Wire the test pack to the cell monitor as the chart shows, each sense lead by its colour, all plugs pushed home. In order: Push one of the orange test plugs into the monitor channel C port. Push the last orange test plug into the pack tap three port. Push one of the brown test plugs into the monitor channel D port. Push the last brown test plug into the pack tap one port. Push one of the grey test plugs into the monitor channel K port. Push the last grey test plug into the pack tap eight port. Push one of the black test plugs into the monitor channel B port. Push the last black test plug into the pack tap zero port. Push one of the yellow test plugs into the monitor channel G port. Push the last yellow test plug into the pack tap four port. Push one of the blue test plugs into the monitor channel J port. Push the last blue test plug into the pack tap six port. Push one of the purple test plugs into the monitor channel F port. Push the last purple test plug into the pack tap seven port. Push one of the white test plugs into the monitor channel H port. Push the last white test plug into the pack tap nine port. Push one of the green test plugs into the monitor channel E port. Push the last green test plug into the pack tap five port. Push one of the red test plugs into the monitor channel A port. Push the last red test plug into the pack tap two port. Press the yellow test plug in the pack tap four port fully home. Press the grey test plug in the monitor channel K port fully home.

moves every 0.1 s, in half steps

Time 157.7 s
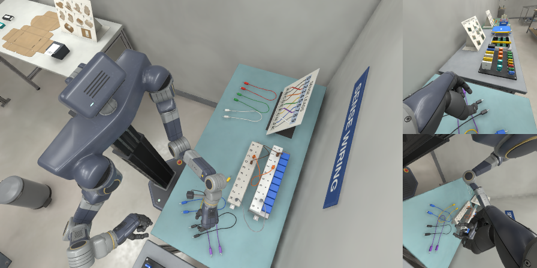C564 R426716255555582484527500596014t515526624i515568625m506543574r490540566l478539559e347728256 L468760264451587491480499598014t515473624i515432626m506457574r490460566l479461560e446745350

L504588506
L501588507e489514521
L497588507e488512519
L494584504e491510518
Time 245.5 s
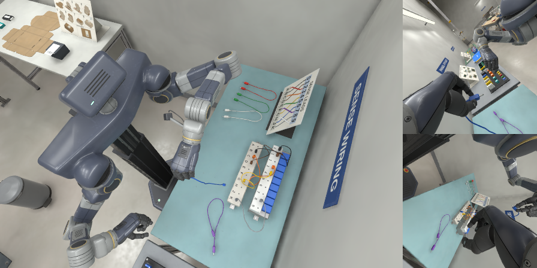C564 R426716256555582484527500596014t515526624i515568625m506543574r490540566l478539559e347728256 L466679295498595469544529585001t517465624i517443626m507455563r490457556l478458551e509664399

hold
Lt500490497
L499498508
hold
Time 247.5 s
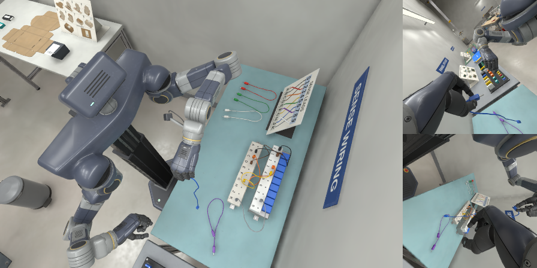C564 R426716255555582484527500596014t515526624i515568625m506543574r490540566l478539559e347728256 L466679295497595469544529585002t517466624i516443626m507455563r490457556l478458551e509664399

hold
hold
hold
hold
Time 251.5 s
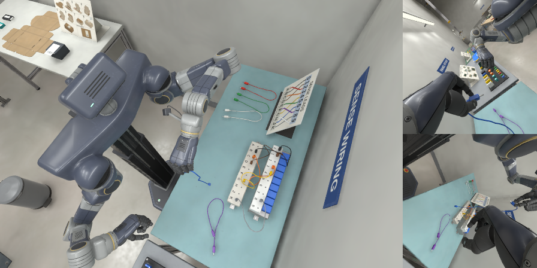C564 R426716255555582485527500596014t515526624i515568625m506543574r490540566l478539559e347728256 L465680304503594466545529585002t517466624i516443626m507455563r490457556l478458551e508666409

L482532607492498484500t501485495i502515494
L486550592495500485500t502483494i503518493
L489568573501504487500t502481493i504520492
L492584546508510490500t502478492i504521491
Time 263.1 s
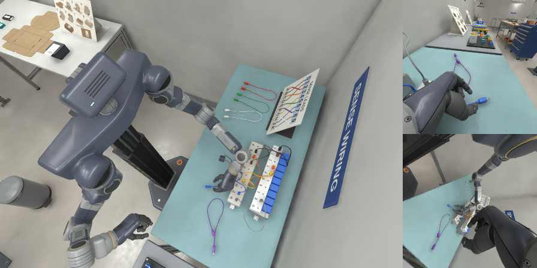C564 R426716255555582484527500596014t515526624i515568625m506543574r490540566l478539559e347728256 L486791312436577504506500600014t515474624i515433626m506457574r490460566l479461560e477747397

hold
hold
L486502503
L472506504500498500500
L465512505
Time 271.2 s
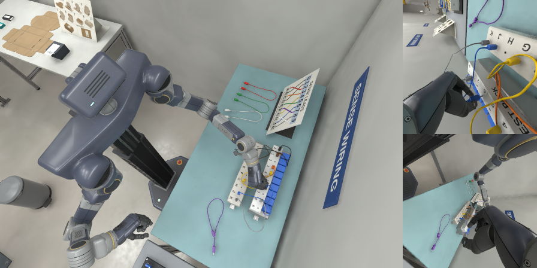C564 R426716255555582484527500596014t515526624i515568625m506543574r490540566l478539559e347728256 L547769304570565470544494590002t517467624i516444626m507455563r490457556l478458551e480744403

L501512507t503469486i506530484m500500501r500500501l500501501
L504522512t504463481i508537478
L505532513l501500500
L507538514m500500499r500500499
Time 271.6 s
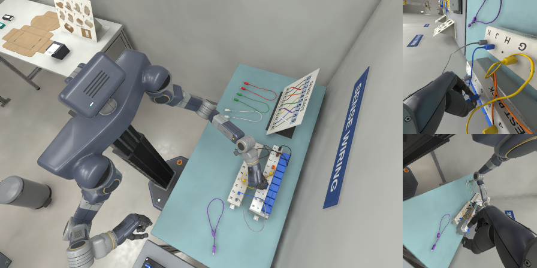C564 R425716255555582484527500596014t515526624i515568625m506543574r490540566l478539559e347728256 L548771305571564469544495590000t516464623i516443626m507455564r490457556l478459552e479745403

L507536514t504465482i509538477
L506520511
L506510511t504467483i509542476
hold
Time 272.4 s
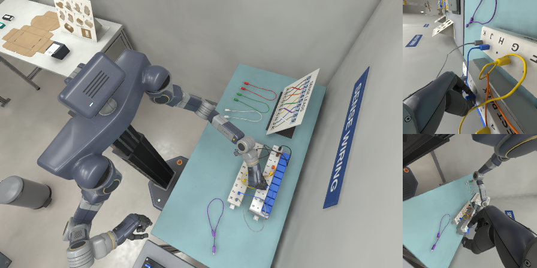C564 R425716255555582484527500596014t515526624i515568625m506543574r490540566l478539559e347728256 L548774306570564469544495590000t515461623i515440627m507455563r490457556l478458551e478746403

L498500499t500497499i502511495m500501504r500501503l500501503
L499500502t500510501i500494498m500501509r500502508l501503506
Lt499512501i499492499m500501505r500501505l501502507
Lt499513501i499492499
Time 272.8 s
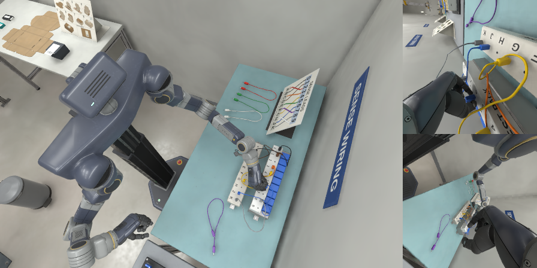C564 R426716255555582484527500596014t515526624i515568625m506543574r490540566l478539559e347728256 L548774305570564469544495589005t516466623i515438625m507456570r490459562l479461556e478746403

Lt500506501i500495500m499500502r500500502
Lt500501500i500499500
L497498501m500500502r500500502
L497498501t500499500m500500502
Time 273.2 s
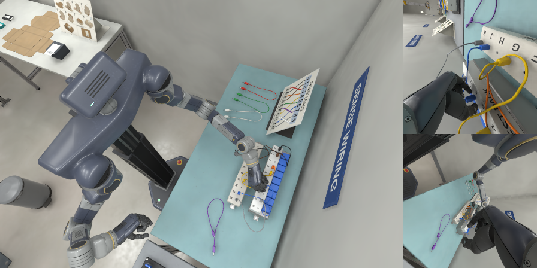C564 R426716255555582484527500596014t515526624i515568625m506543574r490540566l478539559e347728256 L548774305570564469544495589015t515474624i515432625m506457572r490459565l479461559e478746403

Lm500500502r500501501
Lr500501501
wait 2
L490480504
L482460508498500499500
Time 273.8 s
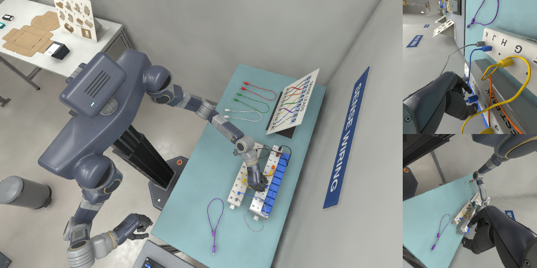C564 R426716255555582484527500596014t515526624i515568625m506543574r490540566l478539559e347728256 L546771305570564469544495589015t515474624i515432625m506457574r490460566l479461559e478746403

L475448509490498503500
L473444508481498505500
L477452508474496506500
L483464504466496510500
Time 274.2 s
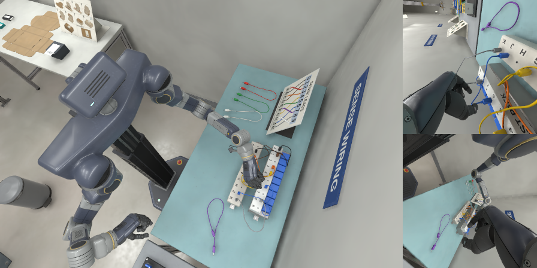C564 R426716255555582484527500596014t515526624i515568625m506543574r490540566l478539559e347728256 L541761306568561460542511590015t515474624i515432625m506457574r490460566l479461559e472749406

L487472501465496512500
L487476499465494512500
L488478497466492514500
L488478497466492514500
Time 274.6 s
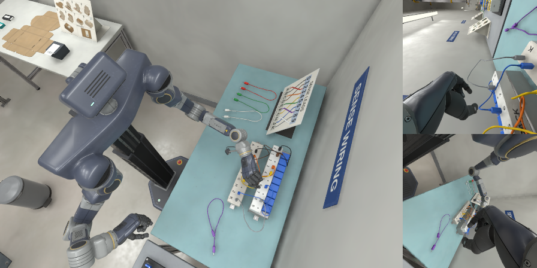C564 R426716255555582484527500596014t515526624i515568625m506543574r490540566l478539559e347728256 L539755305564556448535538585015t515474624i515432625m506457574r490460566l479461559e464753405

L489478495468492515500
L490480494469492518500
L490484492468492519500
L490486492468492519500
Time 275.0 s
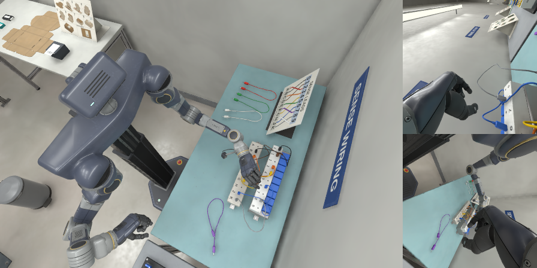C564 R426716255555582484527500596014t515526624i515568625m506543574r490540566l478539559e347728256 L536751303560552439523562575015t515474624i515432625m506457574r490460566l479461559e457755402

L489486489470492520500
L492486488472490521500
L492486488473490524500
L492488488475490524500
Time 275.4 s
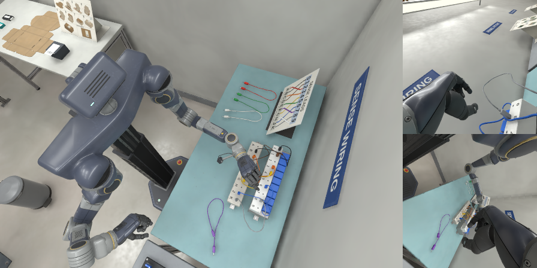C564 R426716255555582484527500596014t515526624i515568625m506543574r490540566l478539559e347728256 L535748300556549433506579562015t515474624i515432625m506457574r490460566l479461559e452757400

L493488486475488524500
L492488484476488527500
L492488484478488528500
L493490484479488526500
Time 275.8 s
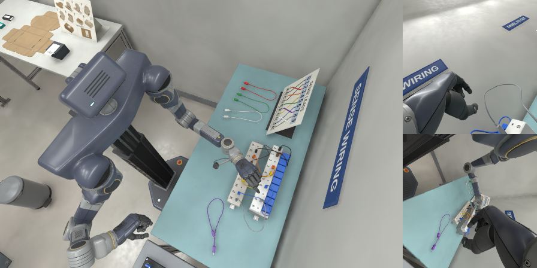C564 R426716255555582484527500596014t515526624i515568625m506543574r490540566l478539559e347728256 L533746296553548430486586549015t515474624i515432625m506457574r490460566l479461559e450758398

L493490484480486527500
L492490484482486529500
L493490484483486530500
L494490482483484530500
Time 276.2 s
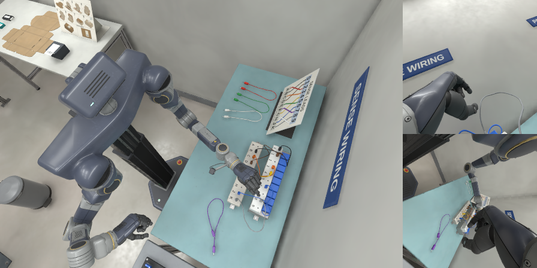C564 R426716255555582484527500596014t515526624i515568625m506543574r490540566l478539559e347728256 L532745291549550429460586532015t515474624i515432625m506457574r490460566l479461559e451757398

L495490485486484529500
L494492482488486530500
L497492486489484532500
L494492482491484533500
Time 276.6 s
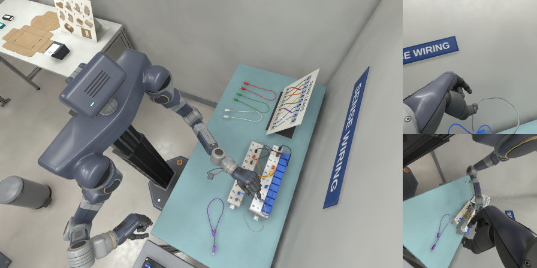C564 R426716255555582484527500596014t515526624i515568625m506543574r490540566l478539559e347728256 L531743287545555429437575519015t515474624i515432625m506457574r490460566l479461559e460755398

L494492482493482532500
L496492483496482531500
L495492485496482531500
L497492486498482532500
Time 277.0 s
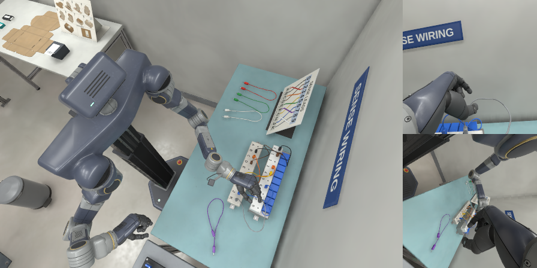C564 R426716255555582484527500596014t515526624i515568625m506543574r490540566l478539559e347728256 L530742283540563433419558507015t515474624i515432625m506457574r490460566l479461559e468752393

L497492486500482532500
L497492486502480533500
L497494486504480532500e542468450
L498494488505480530500e540466449
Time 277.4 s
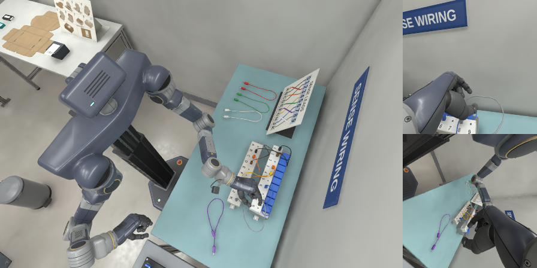C564 R426716255555582484527500596014t515526624i515568625m506543574r490540566l478539559e347728256 L529741280532573439407537495015t515474624i515432625m506457574r490460566l479461559e476747383

L499492491508480529500
L497492490509480530500
L499492491511480531500
L501494492512480529500
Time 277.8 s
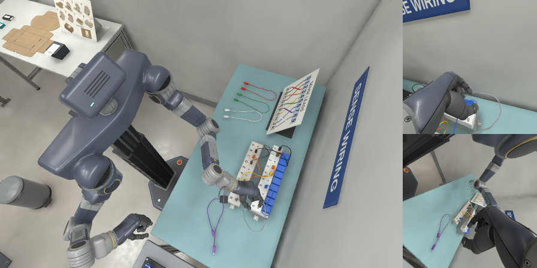C564 R426716255555582484527500596014t515526624i515568625m506543574r490540566l478539559e347728256 L529741277523583450403516482015t515474624i515432625m506457574r490460566l479461559e482739370

L500494494515482528500
L500494496515482526500
L501494498513486521500
L500496500511490515500
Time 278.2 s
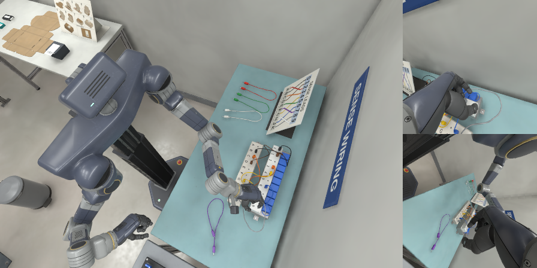C564 R426716255555582484527500596014t515526624i515568625m506543574r490540566l478539559e347728256 L529740276513591461404501471015t515474624i515432625m506457574r490460566l479461559e485730359

L498498504505494509500
L498498504501498503500
hold
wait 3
L500500504
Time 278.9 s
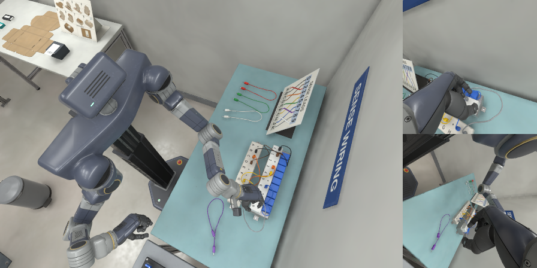C564 R426716255555582484527500596014t515526624i515568625m506543574r490540566l478539559e347728256 L528740276511592463405500470015t515474624i515432625m506457574r490460566l479461559e485729357

L502500505
hold
hold
hold
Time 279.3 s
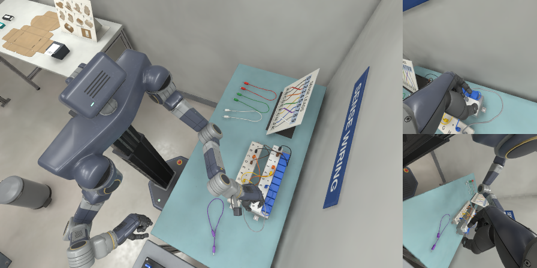C564 R426716255555582484527500596014t515526624i515568625m506543574r490540566l478539559e347728256 L529740276512592463405500470015t515474624i515432625m506457574r490460566l479461559e486729357

B499500496
B495500483
B490499466
B486499452
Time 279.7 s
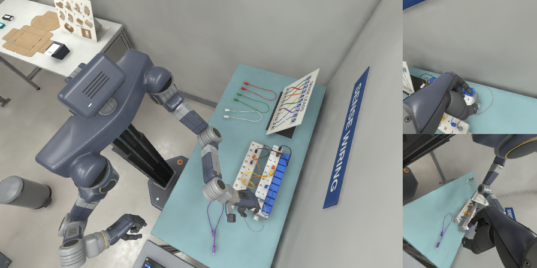C564 R417716255553582481534500594014t515526624i515568625m506543574r490540566l478539559e340728260 L521741268508592462403499476015t515474624i515432625m506457574r490460566l479461559e484729353

B483499441
B481499435
B481499436
B483499442
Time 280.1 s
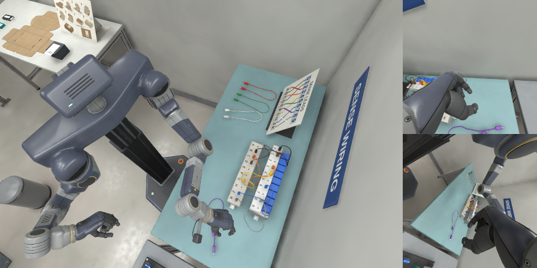C564 R389716256549582471551500586014t515526624i515568625m506543574r490540566l478539559e316728275 L494740250502592461400500495015t515474624i515432625m506457574r490460566l479461559e475729340

B487500452
B491500467
B496500485
hold
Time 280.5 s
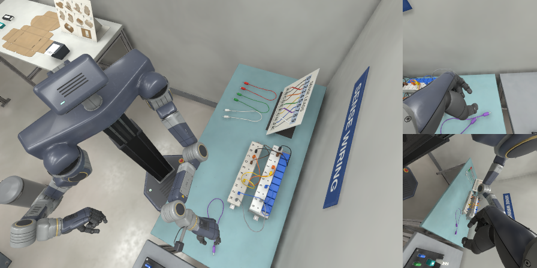C564 R378716259547582467558500581014t515526624i515568625m506543574r490540566l478539559e304728286 L482740243498592461400500503015t515474624i515432625m506457574r490460566l479461559e469729334

hold
L500512504 B500500500
L496528509
L495552511
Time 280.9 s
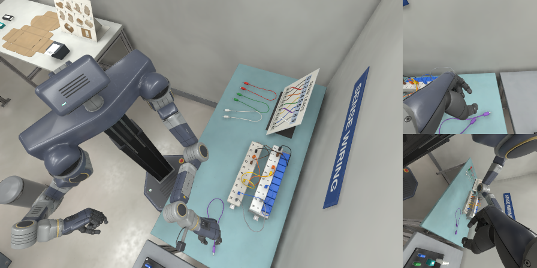C564 R378716258547582467558500581014t515526624i515568625m506543574r490540566l478539559e304728286 L483745244498592461400500503015t515474624i515432625m506457574r490460566l479461559e469730335

L497574512
L500588511
L501590509
L500590506
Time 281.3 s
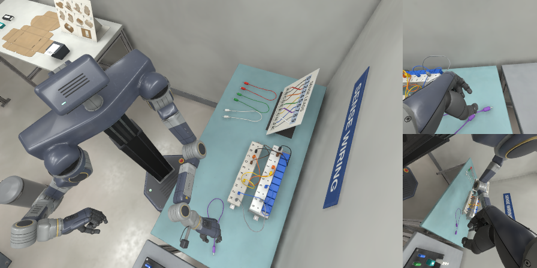C564 R378716258547582467558500581014t515526624i515568625m506543574r490540566l478539559e304728286 L483764245498592461400499503015t515474624i515432625m506457574r490460566l479461559e466738341

L498588504e492520520
L497586501e493512512
L499584497
L498568495
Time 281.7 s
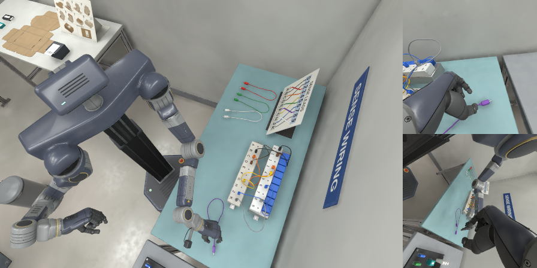C564 R378716258547582467558500581014t515526624i515568625m506543574r490540566l478539559e304728286 L482783245498592461400499504015t515474624i515432625m506457574r490460566l479461559e463741344

L499546493
L500522496
hold
hold
hold
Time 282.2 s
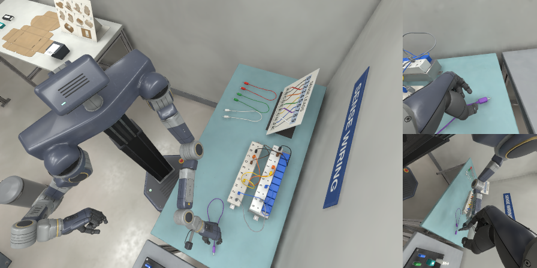C564 R378716258547582467558500581014t515526624i515568625m506543574r490540566l478539559e304728286 L482788243498592461400500504015t515474624i515432625m506457574r490460566l479461559e462741343

hold
hold
hold
L499498502
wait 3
L500508494491502501500
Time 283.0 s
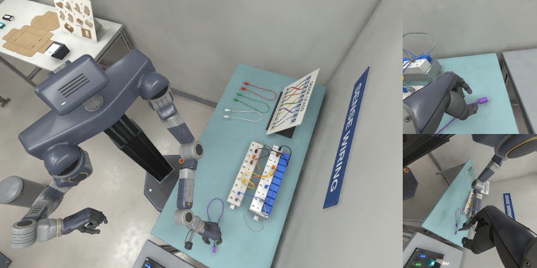C564 R378716258547582467558500581014t515526624i515568625m506543574r490540566l478539559e304728286 L482788243498592461400500504015t515474624i515432625m506457574r490460566l479461559e462741343

L501518483483504499500
L501524483477506499500
L501526487474508500500
L500536494480506502500
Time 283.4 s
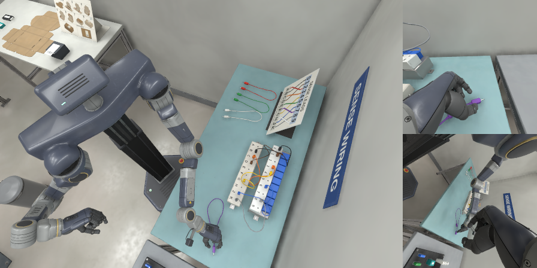C564 R378716258547582467558500581014t515526624i515568625m506543574r490540566l478539559e304728286 L482793239496585447400500508015t515474624i515432625m506457574r490460566l479461559e461744347

L499540497487504501500
L500530500
L499518502
hold
